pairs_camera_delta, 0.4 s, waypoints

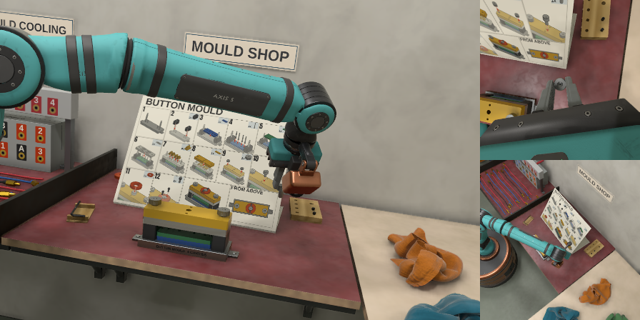R 101 55 1026, -19 71 67, 97 6 22, 22. Base. Camera 444, 11 -96 -24

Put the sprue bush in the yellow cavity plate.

position x=-161 y=-2 z=-67 rotation rx=-0.1 ry=-2.0 rz=-0.1 grip=-22 | base forward=+0 left=+0 turn_left=+0.0
